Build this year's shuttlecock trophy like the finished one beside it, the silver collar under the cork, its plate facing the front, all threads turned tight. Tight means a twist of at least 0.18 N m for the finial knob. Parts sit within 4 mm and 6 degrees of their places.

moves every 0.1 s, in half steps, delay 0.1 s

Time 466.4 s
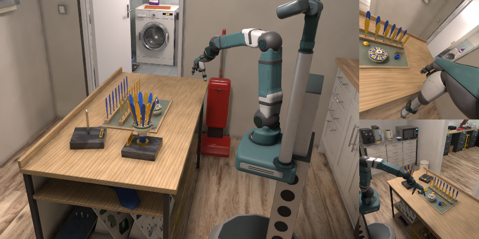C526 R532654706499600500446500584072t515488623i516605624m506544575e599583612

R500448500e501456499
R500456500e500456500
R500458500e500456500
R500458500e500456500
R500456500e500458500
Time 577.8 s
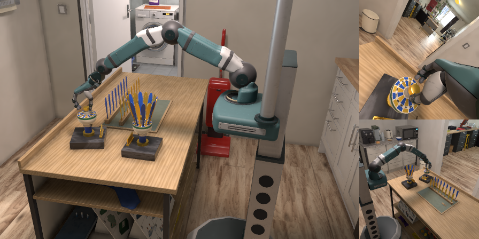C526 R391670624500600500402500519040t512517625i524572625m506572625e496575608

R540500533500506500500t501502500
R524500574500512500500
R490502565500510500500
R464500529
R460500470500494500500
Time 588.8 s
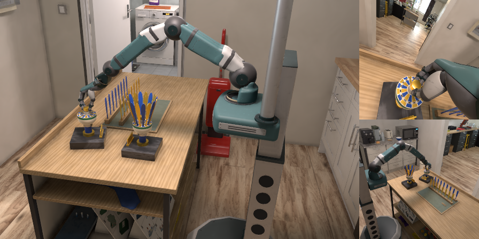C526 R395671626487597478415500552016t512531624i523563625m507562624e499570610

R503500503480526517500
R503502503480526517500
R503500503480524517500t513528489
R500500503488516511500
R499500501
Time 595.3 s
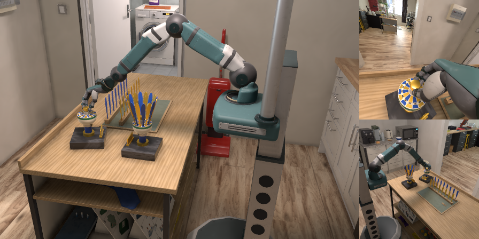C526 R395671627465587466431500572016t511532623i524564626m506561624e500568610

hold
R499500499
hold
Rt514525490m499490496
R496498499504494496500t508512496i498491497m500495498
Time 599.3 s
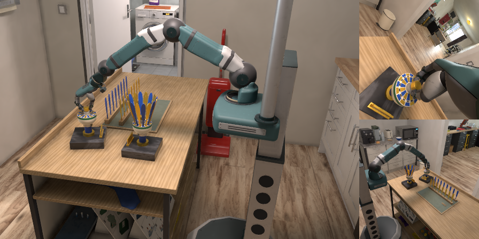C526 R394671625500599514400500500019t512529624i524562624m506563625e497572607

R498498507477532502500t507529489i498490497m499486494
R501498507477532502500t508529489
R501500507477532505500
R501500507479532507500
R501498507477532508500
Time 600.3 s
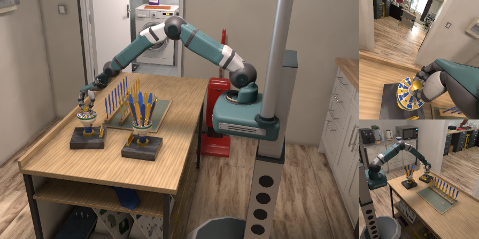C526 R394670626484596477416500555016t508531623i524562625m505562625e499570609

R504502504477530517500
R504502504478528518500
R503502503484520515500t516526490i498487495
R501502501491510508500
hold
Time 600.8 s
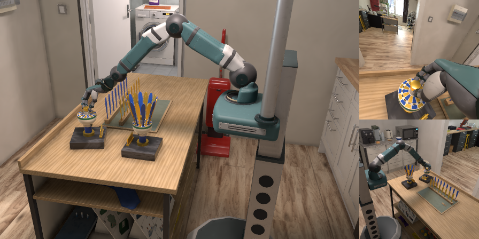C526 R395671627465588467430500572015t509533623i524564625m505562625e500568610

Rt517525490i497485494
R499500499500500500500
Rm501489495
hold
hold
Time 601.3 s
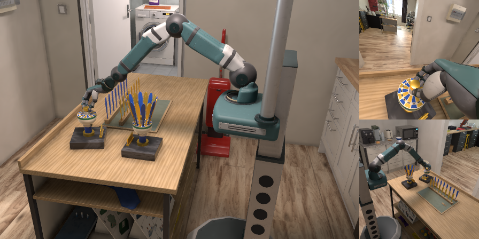C526 R396671627465587466431500572014t511533623i524564625m506559624e500568610

hold
R493498496509490495500t512522492i497486495m499491496
R490496493516480488500t506509498i499494499m500496499
R489496491520474483500t500499500i500501500m500501500
R490496493520474483500t500498500i500503500m501503500
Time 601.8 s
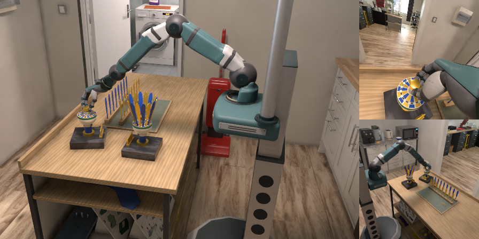C526 R395671627473592470425500566016t512532623i524565625m506559624e500569610

R490498493520472486500t500496500i500505500m501505500
R493498493520472486500t502492500i500508500m501510501
R496498496521470488500t504492500i500504500m500511501
R497500497520470489500t504494501i500502500m500508501
R497500497520472492500t502498501m500502501
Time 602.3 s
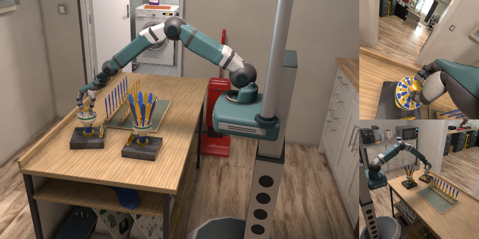C526 R394670626491598483410500544035t514522624i524572625m507571625e498571609

R499500496520472492500
R499498496520470495500t500501500m500499500
R500500497520470495500
R500500497520472495500
R499500496520472498500
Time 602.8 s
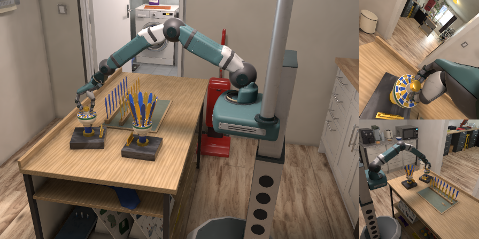C526 R394670626500600501402500519035t515522624i524572625m507572625e497572609

R500500494521470499500
R500500494521470499500
R500500494521472499500
R501500496521472502500
R503500494521472502500
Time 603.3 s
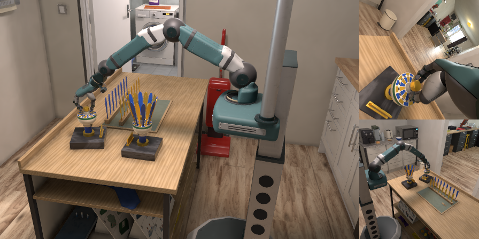C526 R394670626498598520400500492035t515522624i524572625m507572625e497572607

R503500494523472503500
R501502496523474506500
R504502496523474506500t500505500i500495500m500495500
R504502496524474508500
R503502497522476509500i500495500m500495500
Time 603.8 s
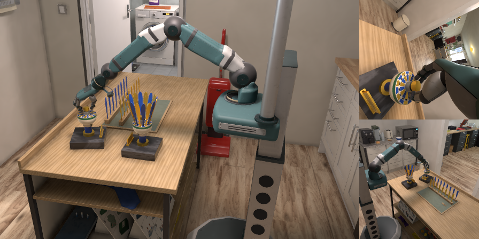C526 R394670625487591539405500468031t515524624i524569625m507569625e498570606

R501502499514486506500t500504500i500495500m500495500
R500500500503498500500t500504500i500495500m500495500
R499498501490510496500t500504500i500495500m500495500
R499498504479522493500t500504499i500497499m500498499
R497498506473528492500t501515496i499493498m499494497
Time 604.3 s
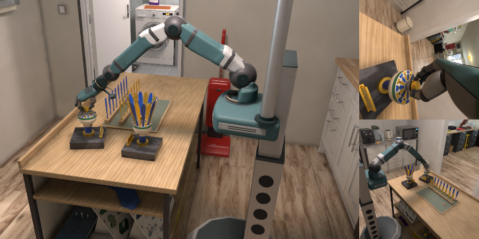C526 R394671625484590541407500464021t515528625i524564626m507564626e498569605

R497498506473530492500t503525491i498488496m499489495
R497496506475530494500t504527489i498487495m499488494
R497496506476530495500t505528490i498485495m499487495
R497496506476530498500
R499496504477532500500t508527489
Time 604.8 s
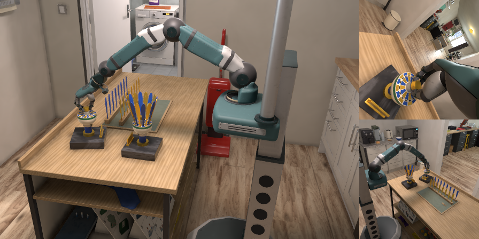C526 R394671625498598521400500491017t511530624i525562625m506562624e497572607

R500496506476532501500t509528489m500488495
R501498507476532501500
R500498506477532502500
R500498506479532504500t513528489
R503498506477532505500
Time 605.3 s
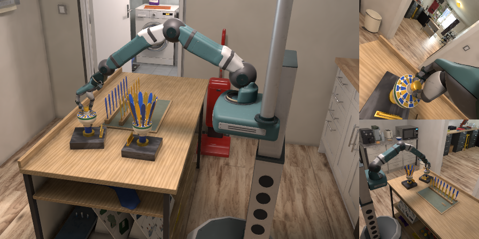C526 R394671626500600500402500520016t507530623i525560625m506562625e497572608

R503498506477532505500t516528489m499487494
R501498504477532508500
R503498506477532511500t518527490i496487495
R503498506479532512500t519527490m500487495
R503500506479532512500t520527489i495486494
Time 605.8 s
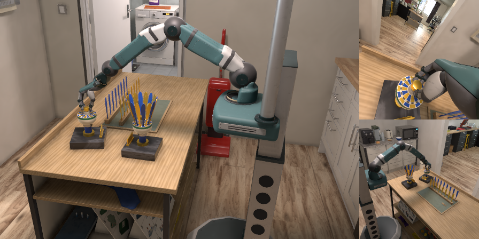C526 R394671626490598482412500547015t507532623i526560625m505562624e498571609

R504500507477532514500
R505500509477530517500
R505500509478530518500
R506502506478526518500
R506500506486518511500
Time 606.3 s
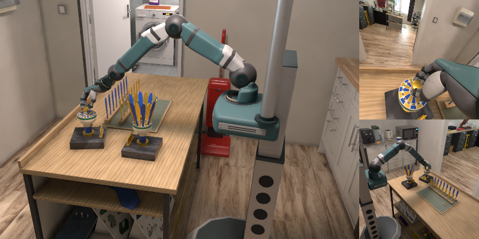C526 R394671626469590468427499569017t514530624i524562625m505562624e500569610

hold
R500500503
hold
R499500501501500499500t510522493i498488496m500491497
R497498500509490492500t503508498i499496499m500497499
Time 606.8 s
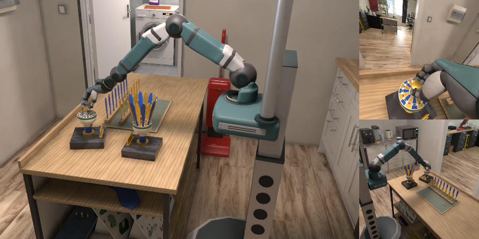C526 R395671626465588467431500572018t515530624i523562626m506562624e500568610

R496498499516480485500t500499500i500501500m500501500
R496498499520474483500t500497500i500503500m500504500
R494498497520472483500t500496500i500505500m500506500
R496498496521472485500t500493500i500509500m500511501
R496498496520470486500i500507500m500507501
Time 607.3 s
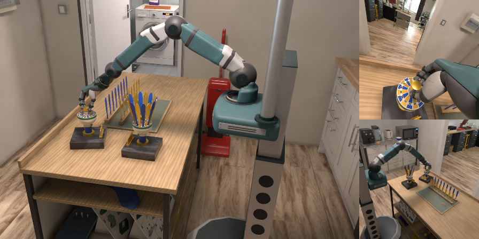C526 R394670626483596476417499556026t514525624i524567626m506566624e499570610

R496498496521470488500t501497500i500504500
R499500496521470490500
R500500497521470490500i500499500
R497498497521468493500
R497498497523468495500
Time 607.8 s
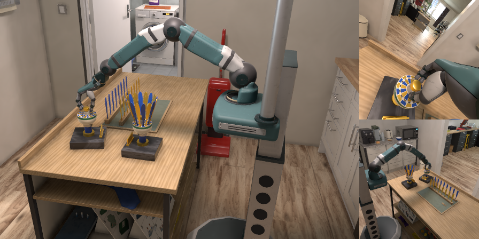C526 R394670626498600493405500531036t515521624i524572626m506572625e498572609

R499500496521468496500
R500500494521470496500
R500500494523470498500
R501500496524468499500
R501500496523468500500
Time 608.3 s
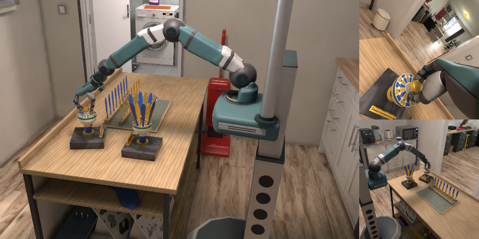C526 R394670626500599513400500502036t515521624i524571626m506572625e497572608

R501500496524470502500
R501502496524470505500
R503502494524472505500
R504502496525472506500t500505500i500494500m500495500
R504502496527472508500
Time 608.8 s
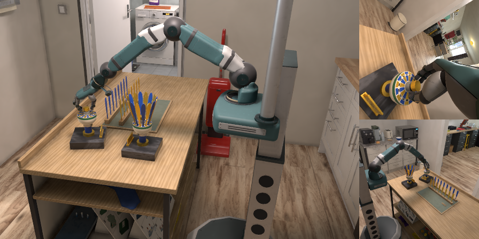C526 R394670625490594534403500474036t515521624i524571626m506572625e498571606

R504502496524474508500t500505500i500493500m500495500
R503500497515484505500t500504500i500493500m500495500
R500500500504496501500t500504500i500498499m500495500
R499498501490510498500t500504500m500495500
R499498504480520494500t500499500i500500499m500495500
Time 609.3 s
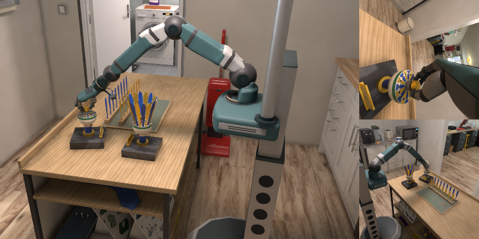C526 R394671625481588544408500461022t515527625i524565626m506564626e499569605

R497498506476526492500t500506498i499494499m500497498
R497498506476528492500t501517495i499489498m500493496
R499498504476528492500t502521494i498488497m500491496
R499498504477528494500t503520494
R500498506477528497500i498488497
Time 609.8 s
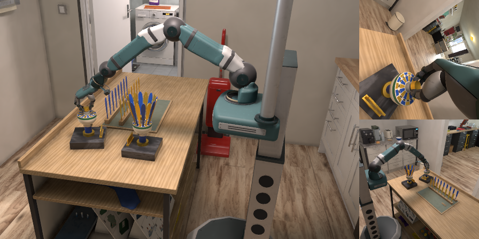C526 R394670625495596527401500483019t514529624i524563626m506562625e498571606

R500498506479528498500t505522493i498487496m499491496
R500498506479528501500t506525491i498486495m499489495
R500498506479528501500t508528489i497485494
R500498506479530501500m500489495
R500498506479530501500
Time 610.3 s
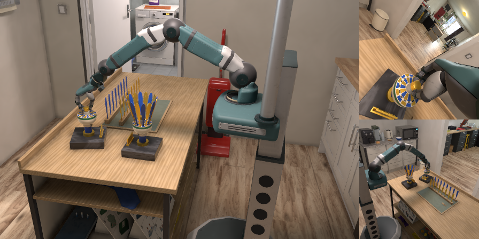C526 R394671626500600508400500509016t511530624i525561625m506561624e497572608

R500498506479530504500t511527490
R501498504480530505500
R503498506480530505500t514527489m499488495
R503500506480528508500
R503500506480530508500t516527489
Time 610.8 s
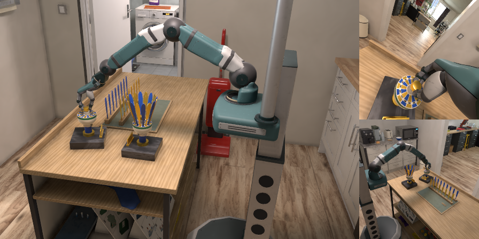C526 R394671626496599489407500536015t508531623i525560625m507562624e498572609

R503500506479530510500
R504500504480528511500t519526490m499486494
R503500503481528512500
R503500503480528514500t520525490i496484494
R503500503480528517500
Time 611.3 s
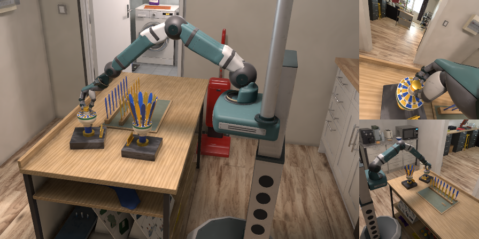C526 R395671626482595475419500558014t506533622i525561625m506562624e499570610

R503502503480528517500t522525490i495483493
R503502503480524517500
R501500501487516512500
hold
Rt521523491i496480492m499490496
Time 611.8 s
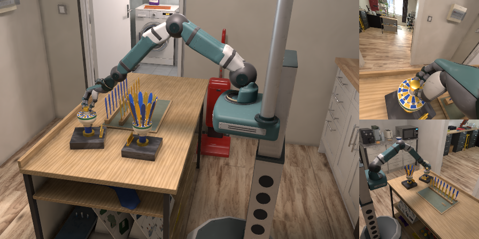C526 R395671627465587466431500572013t508534622i524563626m506560624e500568610

hold
R499500499500500500500
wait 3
Rt516520492i498482493m500494497
Rt508508498i499492498m500497499
Rt500499500i500501500m500501500
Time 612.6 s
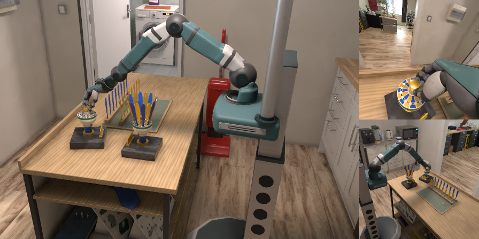C526 R396671627465588466431500572012t509534622i523564626m505558623e500568610

Rt500497500i499503500m500503500
Rt501495501i499504500m500504500
R499502499t505488502i500509499m500511501
Rt508487502m501513501
Rt507491501i501504499
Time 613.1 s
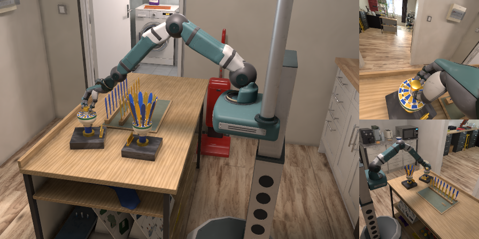C526 R395671626465587466431500572029t510526623i523571626m505567624e500568610

R501500501t504497501m501504501
Rt501501500m500500501
R501498501
R499484501t500501500m500499500
R497468500t500496500i500504500m500503500
